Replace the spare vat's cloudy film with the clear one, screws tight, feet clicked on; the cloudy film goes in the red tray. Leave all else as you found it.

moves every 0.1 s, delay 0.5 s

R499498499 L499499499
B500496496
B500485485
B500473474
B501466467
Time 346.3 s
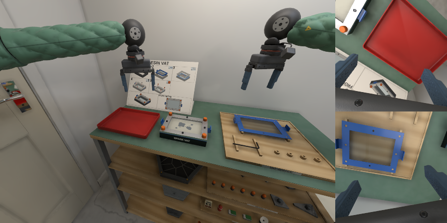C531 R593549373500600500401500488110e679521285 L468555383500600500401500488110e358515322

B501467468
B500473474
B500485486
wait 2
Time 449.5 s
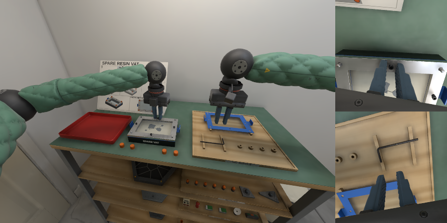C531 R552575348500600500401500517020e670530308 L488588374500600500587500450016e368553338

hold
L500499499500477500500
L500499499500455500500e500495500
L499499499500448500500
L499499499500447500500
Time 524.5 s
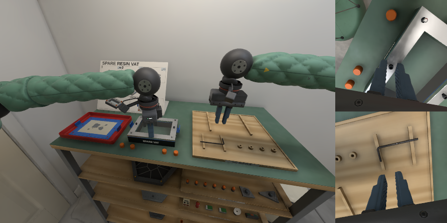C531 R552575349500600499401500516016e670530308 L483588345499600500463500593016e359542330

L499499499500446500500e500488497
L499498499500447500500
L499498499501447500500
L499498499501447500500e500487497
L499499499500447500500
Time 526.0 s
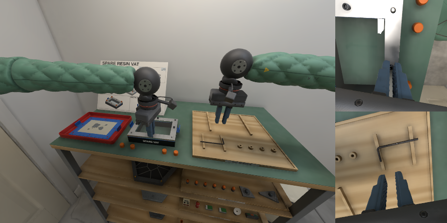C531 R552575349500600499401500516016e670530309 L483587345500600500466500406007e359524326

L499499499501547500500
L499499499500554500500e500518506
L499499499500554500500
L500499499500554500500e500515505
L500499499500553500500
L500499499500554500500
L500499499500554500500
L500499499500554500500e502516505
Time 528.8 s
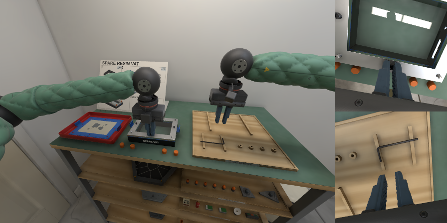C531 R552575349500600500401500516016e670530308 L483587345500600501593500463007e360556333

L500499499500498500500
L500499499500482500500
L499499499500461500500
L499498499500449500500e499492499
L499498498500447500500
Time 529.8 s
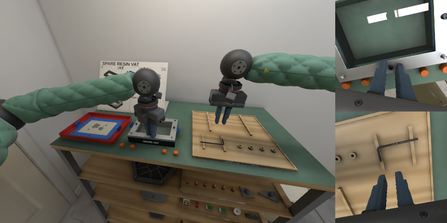C531 R552576349500600499401500516016e670531308 L483588345500600500592500461016e360557333

L499499499501447500500e500491499
L499499499500447499500
L499498498500445499500e500491498
L499499498500446500500
L500498499500446500500e501489499
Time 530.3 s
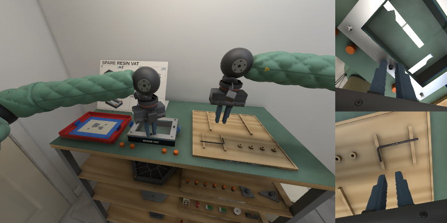C531 R552575349500600500401500516016e670530308 L483587345500600500581500558016e359550332

L500498499500447499500
L499499499500446500500
L499499499500447500500e499490498
L499499499500447499500
L499498499500446500500
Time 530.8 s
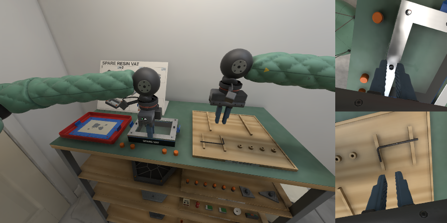C531 R552575349500600499401500516016e670530308 L483587344500600501493499600016e359543331

L499498499500446500500e501488498
L500499499500447499500
L499498499500447499500
L499499499500447500500e501489498
L499498499500446500500
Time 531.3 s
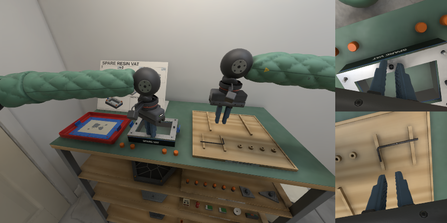C531 R552575349500600499401500516016e670530308 L483587344500600500411500546016e358537329

L500499498500446500500
L499498499500446500500e502486497
L499498499500458500484
L499498499501479500500
hold
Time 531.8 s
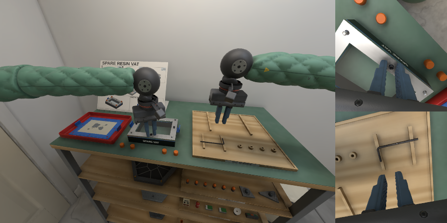C531 R552575349500600499401500516016e670530308 L483588345500600500414500449016e358529327

hold
hold
hold
hold
hold
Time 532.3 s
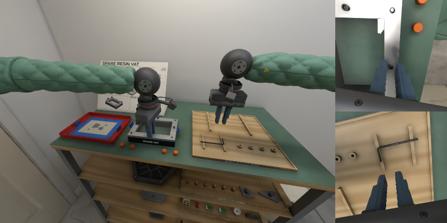C531 R552575349500600499401500516016e670531309 L483588345500600500466500406007e359524326

L499499499500524500500
L499500499500547500500
L499500499500553500500e500519506
L500500499500553500500
L500500499500555500500e500516505
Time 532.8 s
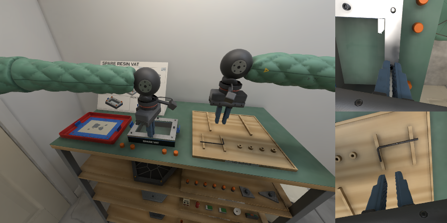C531 R552575349500600499401500516016e670531309 L483587345500600500466500406006e359524326

L500500499500555500500
L500500499500554500500
L500500499500554500500
L500500499500554500500e502516505
L500500499500554500500
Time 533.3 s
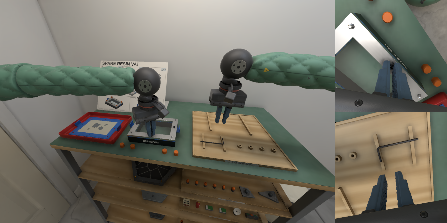C531 R552575349500600499401500516016e670530309 L483587344500600500404500474006e358531328

L500500499500555500500
L500500499500555500500e501517504
L500500499500553500500
L500500499500554500500e503515504
L501500499500554500500
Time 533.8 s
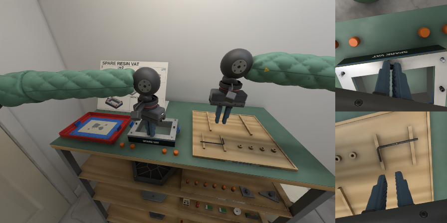C531 R552575349500600500401500516016e670531309 L483587344499600501427499568006e358539330

L501500499500554500500
L500500499500553500500e502514503
L500500499500553500500
L500500499500555500500
L500500499500554500500e503514503
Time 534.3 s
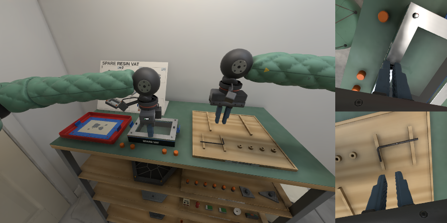C531 R552575349500600500401500516016e670531308 L483588345499600501521499598006e359546331

L500500498500555500500
L500500498500554500500
L500500498499553500500e501512502
L500500498499554500500
L500500498500555500500
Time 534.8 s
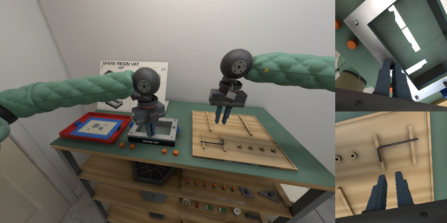C531 R552575349500600499401500516016e670531308 L483587345500600501594500534006e359552333

L500500498500553500510
L500500499500536500500e502509502
hold
hold
L499499498500499499500
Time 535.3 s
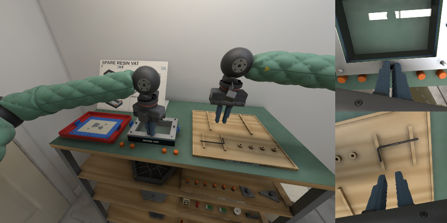C531 R552574349500600500401500516016e670530308 L483587345500600501578501437006e360557334

L499498499500482499500
L499498499500461500500
L499498499500450500500e500491499
L500498499500447500500
L499499499500446500500
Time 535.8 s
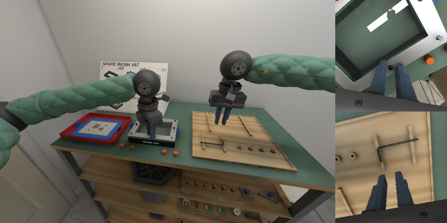C531 R552576349500600499401500516016e670531308 L483589344500600500555500416016e361560334

L499498499500446500500
L499499499500446499500e499491498
L499499499500446500500
L499498498500447500500
L500499498500446500500e500492499
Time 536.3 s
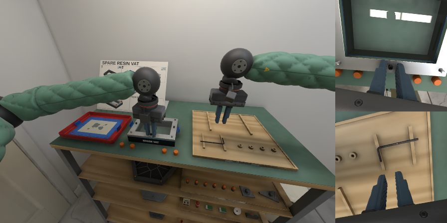C531 R552575349500600500401500516016e670530308 L483587345500600500600500490016e360555333

L500499499500446500500
L500498499500445500500
L499498499500446500500e498490498
L499499499501447500500
L499498499501447500500
